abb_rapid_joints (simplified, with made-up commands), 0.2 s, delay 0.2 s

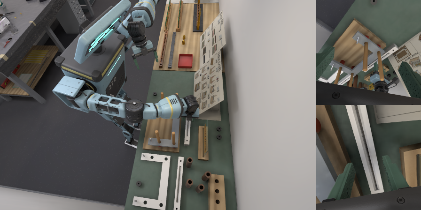R joints 103 3 -108 42 -78 77 -63, 616 -73 83, 0 0 -100, 98 19 0, 48. L joints 150 34 -96 126 -59 76 -140, 311 74 372, 20 -16 -97, 76 65 5, 110. Torso joints 488. Base. Camera 678 -568 1084, -25 46 -85, 94 34 -9
T_ROB_R: MoveAbsJ [103.3,2.5,-107.8,42.4,-77.6,76.9,-62.5], v10, fine, tool0;
T_ROB_R: g_MoveTo 47.7;
T_ROB_L: MoveAbsJ [150.2,34.2,-95.6,125.6,-59.2,76.1,-139.9], v10, fine, tool0;
T_ROB_L: g_MoveTo 109.7;
Set_torso [488.0];
Set_base [0.0,0.0,0.0];

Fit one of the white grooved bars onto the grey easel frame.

T_ROB_R: MoveAbsJ [98.8,0.4,-108.5,37.6,-78.9,73.9,-64.6], v150, fine, tool0;
Set_base [0.0,0.1,0.0];
